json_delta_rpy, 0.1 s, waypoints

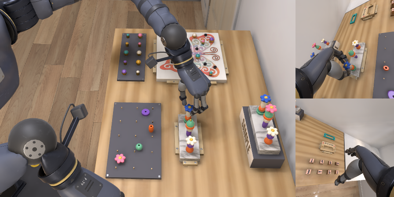R 588 -185 243, 0 0 -100, 100 0 0, 96, tips 15 -12 123, 21 106 124, 4 106 125, -13 107 122, -28 104 102. L 605 283 85, 0 0 -100, -90 43 0, 29, tips 15 -24 124, 25 -67 126, 6 -68 125, -9 -40 58, -22 -40 52. Camera 782 -426 890, -28 62 -73, 91 41 0

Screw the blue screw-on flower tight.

{"right": {"position": {"x": -0.1, "y": -0.4, "z": -0.2}}, "left": {"position": {"x": 0.1, "y": -0.1, "z": 0.0}, "rotation": {"roll": 0.0, "pitch": 0.0, "yaw": 18.0}, "grip": 0.38, "thumb": {"thumb_x": 0.1, "thumb_y": 3.3, "thumb_z": 0.1}, "index": {"index_x": 0.0, "index_y": -6.0, "index_z": 0.0}, "middle": {"middle_x": 0.0, "middle_y": -4.0, "middle_z": 0.0}, "ring": {"ring_x": 0.0, "ring_y": 0.0, "ring_z": 2.0}, "little": {"little_x": 1.0, "little_y": 1.0, "little_z": 3.0}}}
